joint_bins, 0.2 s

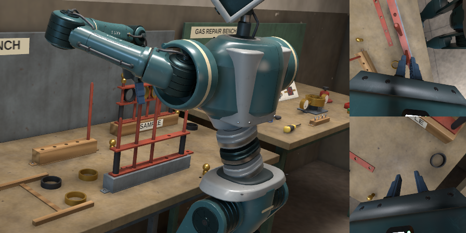R joints 68 68 -77 71 -84 70 -45, 511 -477 153, 18 18 -97, 70 -71 0, 34. L joints 108 39 -100 124 -70 74 -38, 327 78 294, -10 -18 -98, -87 49 0, 11. Torso joints 434. Base. Camera -728 1134 700, 62 -73 -29, -73 -67 12

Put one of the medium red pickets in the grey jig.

128 128 128 128 128 128 128 80 123 128 125 129 121 124 129 0 128 128 128 128
